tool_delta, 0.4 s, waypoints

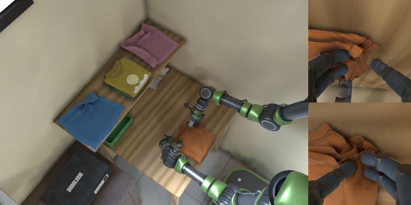R 156 1666 675, -11 98 -15, 57 19 80, 9, tips 0 -14 145, 12 10 145, -12 13 146. L 49 1662 577, 36 79 50, -81 0 58, 30, tips 0 24 146, 12 -23 147, -12 -23 147. Base. Camera 2493, -4 90 44, 100 4 0

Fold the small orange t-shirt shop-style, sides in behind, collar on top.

R499505499503500500516t500492501i500510502m500508500 L500500499500500500501t500500500i500500500m500500500 B499500500
